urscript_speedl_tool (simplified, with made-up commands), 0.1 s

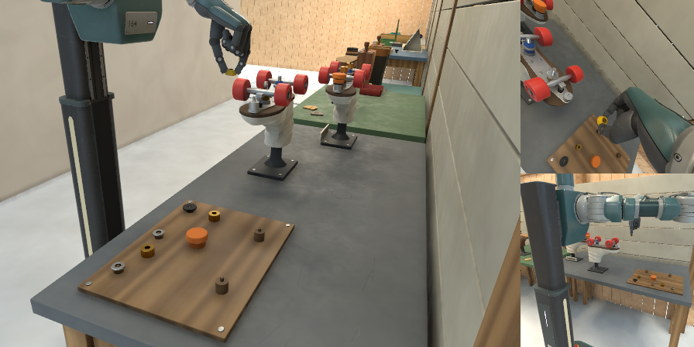R -54 120 817, 1 100 0, 100 -1 -4, 5, tips 15 33 124, 15 61 125, 7 45 62, -10 43 56, -22 42 51. Base. Camera 1199, 2 40 92, 100 -5 0

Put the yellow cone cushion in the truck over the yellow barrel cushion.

speedl(in_tool([0.217, 0.092, -0.013, -0.03, 0.01, 0.25]), a=5)
rq_move(255)
set_thumb([0.000, 0.000, 0.000])
set_index([0.000, 0.000, 0.000])
set_middle([0.000, 0.000, 0.000])
set_ring([0.000, 0.000, 0.000])
set_little([0.000, 0.000, 0.000])
set_base([0.000, 0.000, 0.00])
